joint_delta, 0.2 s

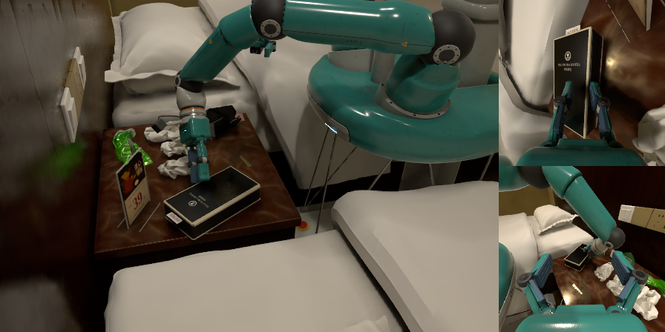R joints 42 37 142 79 69 -11, 374 -152 235, 49 87 -7, 87 -49 2, 96. L joints -23 86 61 -59 78 84, 546 84 25, 4 69 -73, 40 -68 -62, 28. Torso joints 399. Camera 629 910 608, -20 -80 -56, -97 24 0

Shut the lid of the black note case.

L497509479504507491500
